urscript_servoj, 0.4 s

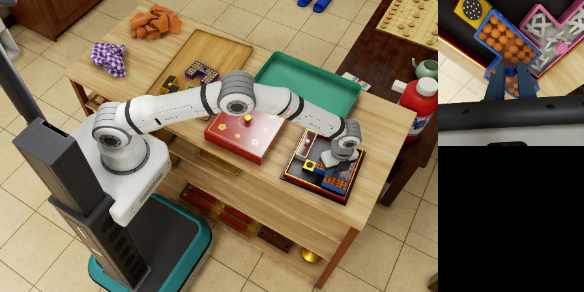R joints 61 61 62 0 57 -111, 397 -615 81, 0 0 -100, 76 -65 0, 15. Torso joints 546. Base. Camera -400 -681 1314, 46 31 -83, 52 -85 -2
servoj([1.0683, 1.0724, 1.0756, -0.0036, 0.9900, -1.9289])
rq_move(221)
set_torso([0.546])
set_base([0.000, 0.000, 0.0000])

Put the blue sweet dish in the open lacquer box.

servoj([1.0682, 1.0887, 1.0732, -0.0036, 0.9754, -1.9282])
rq_move(255)
set_base([0.000, 0.000, -0.0005])
